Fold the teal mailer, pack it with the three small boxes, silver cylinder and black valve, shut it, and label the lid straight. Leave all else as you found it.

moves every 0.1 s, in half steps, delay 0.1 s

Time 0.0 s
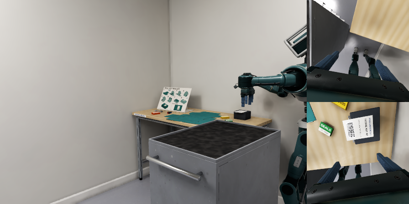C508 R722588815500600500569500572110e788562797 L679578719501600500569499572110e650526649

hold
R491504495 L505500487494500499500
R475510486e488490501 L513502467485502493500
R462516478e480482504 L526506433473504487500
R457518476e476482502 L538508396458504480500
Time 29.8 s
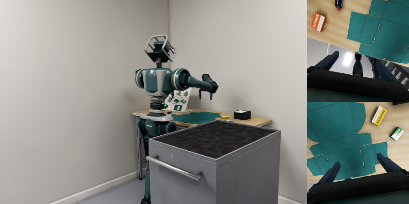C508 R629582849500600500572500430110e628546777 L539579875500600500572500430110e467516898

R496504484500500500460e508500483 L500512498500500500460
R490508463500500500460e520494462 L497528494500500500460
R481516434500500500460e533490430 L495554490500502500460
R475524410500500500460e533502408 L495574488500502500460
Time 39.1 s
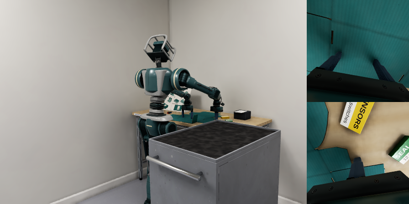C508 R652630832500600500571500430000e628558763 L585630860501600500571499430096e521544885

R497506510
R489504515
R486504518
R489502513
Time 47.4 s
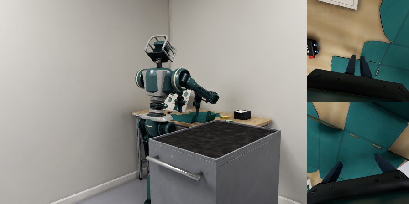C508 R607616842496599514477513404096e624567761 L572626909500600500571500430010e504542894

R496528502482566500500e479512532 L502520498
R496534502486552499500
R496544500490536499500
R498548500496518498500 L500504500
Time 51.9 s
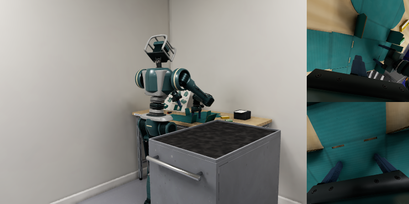C508 R606629842500600500429500429096e617573768 L569605885536587465561450438000e476541898

L403518453509502513500
L416528468522500524500
L426540483532500535500
L438550498536500539500
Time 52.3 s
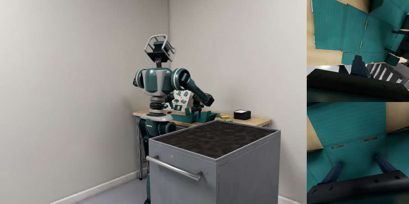C508 R606629842500600500429500429096e617573768 L548608875528592473564461434000e461536897

L448556505536500539500
L462562506529500529500
L477566506518500518500
L488562505
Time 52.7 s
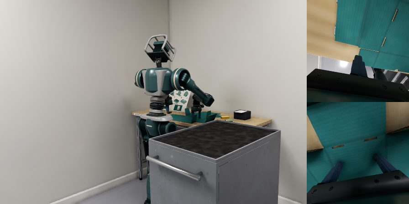C508 R606629842500600500429500429096e617573768 L536621874503600498570497429000e468540897

L498552504502500504500
L502534504
L502520502
L502510502
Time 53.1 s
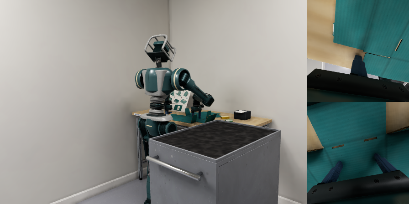C508 R606629842500600500429500429096e617573768 L535630875500600500570500429000e470543897

hold
L502504502
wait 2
L508502497
L515500492
L519500490
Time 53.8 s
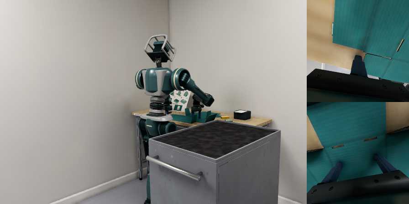C508 R606629842500600500429500429096e617573768 L535630874500600501570500429000e471544897

L515500492
L512496495
L512492495498502498500
L512486495
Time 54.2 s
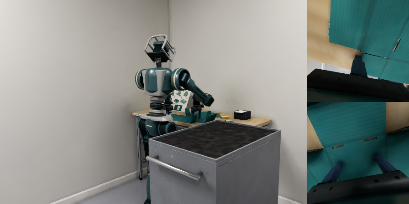C508 R606629842500600500429500429096e617573768 L537630873499600501570501429000e473544897

L511482493
L513476491493502493500
L515470488489502489500
L521464484486502485500
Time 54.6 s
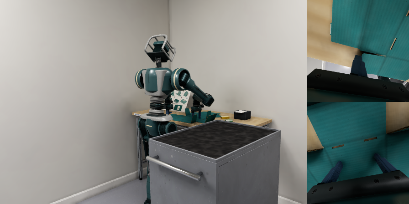C508 R606629842500600500429500429096e617573768 L537626873501600499570499428000e471542897

L526460477484500483500
L535462468480500482500
L542466460478502480500e494488503
L551478451478502478500e504500502
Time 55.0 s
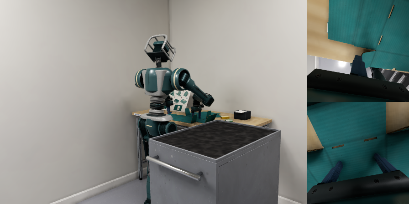C508 R606629842500600500429500429096e617573768 L540618869510599491569486429000e467540897

L559492444476502476500e512516499
L562512440476500476500e520530496
R500528498 L561520444476500476500e522532496
L553538450480500480500
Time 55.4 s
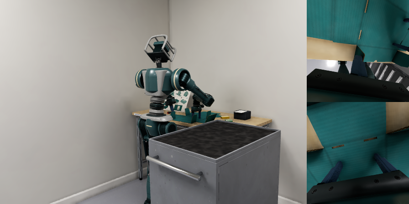C508 R606629842500600500429500429096e617573768 L551615858525593475565464433000e470542897

L546550459484500485500
L533550471491500493500
L519538484
L502508502
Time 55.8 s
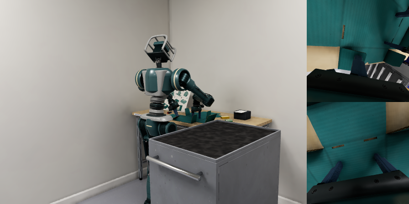C508 R606629842500600500429500429096e617573768 L561624848535587464560450438000e477551895

L489474515
L473440531
L460420538502500502500
L455426531509500509500
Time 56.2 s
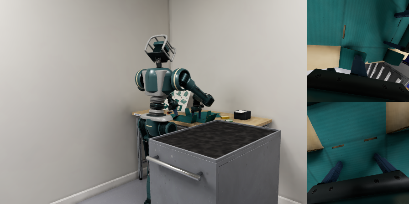C508 R606629842500600500429500429096e617573768 L557617852535587465560450438000e469544897

L453446513520500520500
L458474484531500533500
L464496463540500542500
L462516460540500540500e609500505
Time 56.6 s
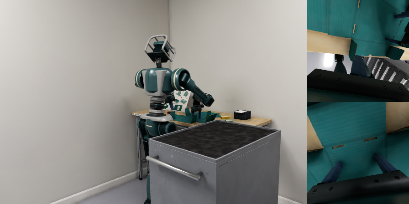C508 R606629842500600500429500429096e617573768 L547607852520596480567472431000e475539898

L456532466531500531500e584510498
R500530498 L460552480518500518500e545524491
R500532498 L469566493509500507500
R500534498 L484558502
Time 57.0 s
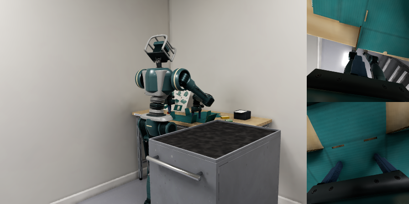C508 R606629842500600500429500429096e617573768 L538615845501600500570499428000e486543897

R500536498 L498540504500500502500
L504520504
hold
hold
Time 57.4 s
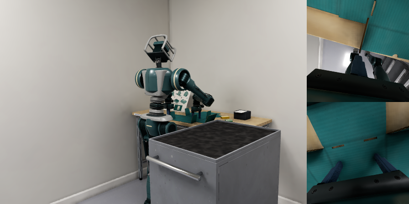C508 R606629842500600500429500429096e617573768 L537622846500600501570500428000e486546897

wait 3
L505502506
L507502507
hold
hold
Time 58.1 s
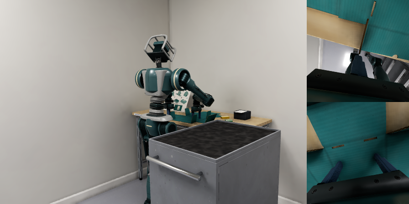C508 R606629842500600500429500429096e617573768 L537622846500600501570500428000e486546897

L502502502
hold
L505504506
L507504509498500500500
L511502513
L511496513
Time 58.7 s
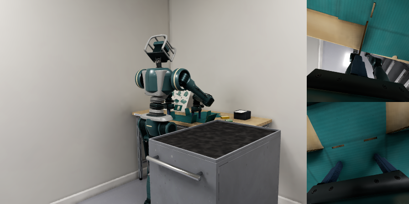C508 R606629842500600500429500429096e617573768 L538622847501600500570500428000e485545897

L513488513
L513480513
L516474517
L520472520
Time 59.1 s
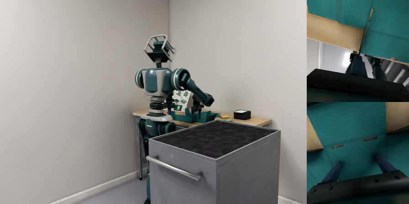C508 R606629842500600500429500429096e617573768 L540619848500600500570500428000e486544897

L524472524
L529472529
L536474535
L540478540
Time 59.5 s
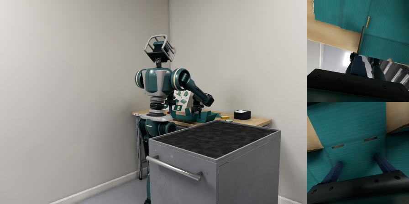C508 R606629842500600500429500430096e617573768 L543613852500600499569500428000e486540898

L545484544
L547490546
L547498548
L545508546500500500500
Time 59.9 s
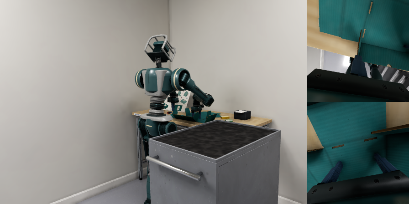C508 R606629842500600500429500430096e617573768 L552608860500600500570500428000e489537898

L540514540
L533518533
L524524524
L518532516
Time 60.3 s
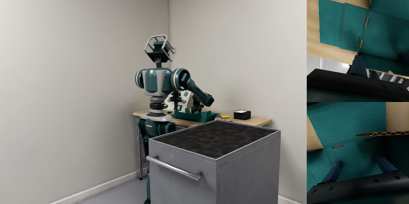C508 R606629842500600500429500430096e617573768 L559609867500600500570500428000e493537898

L509530509
L500526502
hold
hold
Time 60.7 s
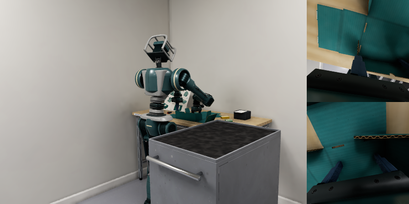C508 R606629842500600500429500430096e617573768 L561611869501600501570499428000e494538897

R496518502
R495494507500498500514
R491450509
R491406509e519468512
R485392493e525464506
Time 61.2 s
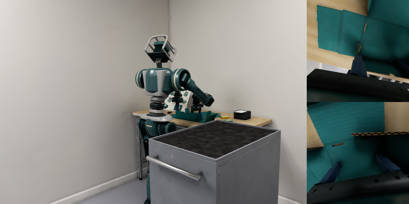C508 R605625843500600500429500429109e617572769 L562611869501600500570499428000e493538897

R476410476500498500500e520474498
R460456460
R451504451
R462554464
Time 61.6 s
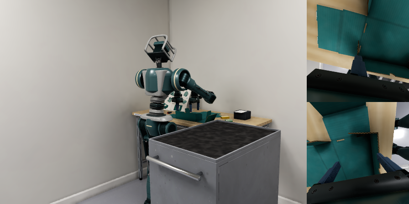C508 R599607839500600501430501429110e621567769 L562611869501600500570499428000e493538897

R484582485
R498582500
R504564504500500500460
R507546505
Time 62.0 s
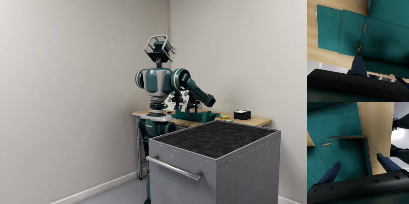C508 R594622834500600500430500429110e617575763 L562611869501600500570499428000e493538897

R507536507
R505532508
R502532504e496502500
R500526502
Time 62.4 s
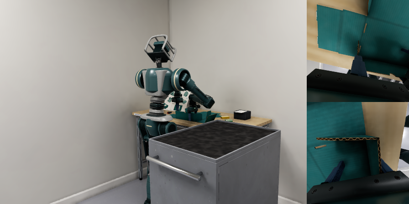C508 R596629836501600501430501429076e616576763 L562611869501600501570499428000e494538897

R500530500
R500530500496500504500
hold
R500530500496500504506
hold
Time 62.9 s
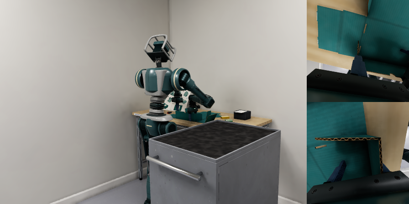C508 R596629836502600502430503429074e616575763 L562611869502600501570500428000e494538897

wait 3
L494512497496500504540
R500532500 L494498497496498504540
L502482502498488502540
R500534500 L516466515500476498540
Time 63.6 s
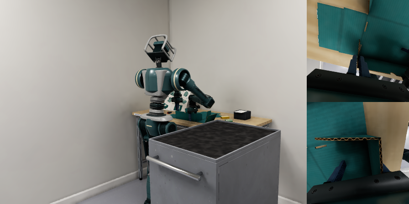C508 R596629836502600502430503429074e616576763 L561609869500600500572500431017e493537897

L529472527500460498540
L538484538500444498540
L543496544500434498540
L545500546500432496540e522498496
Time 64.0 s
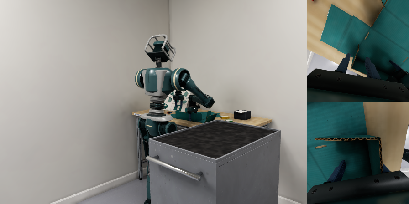C508 R596629836502600502430503429074e616575763 L567604874502600501590499456049e495536897

L545500546500430496540
L547500546500430496540
L545502546500430496537
L545500546500430496500
